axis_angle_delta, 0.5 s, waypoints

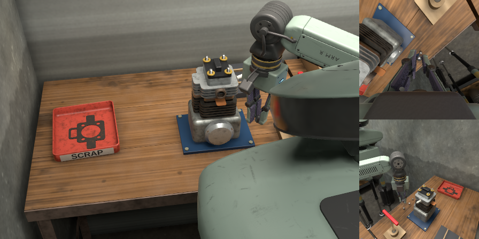R 599 -91 145, 1 0 -100, -82 -57 -1, 13. Base. Camera -133 288 846, 73 -19 -66, -26 -97 -2

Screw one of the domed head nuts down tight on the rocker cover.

position: 5.0 4.9 11.8; rotation: -0.02 0.00 1.00 19.2; gripper: 0.7
base: 0.0 0.0 0.0
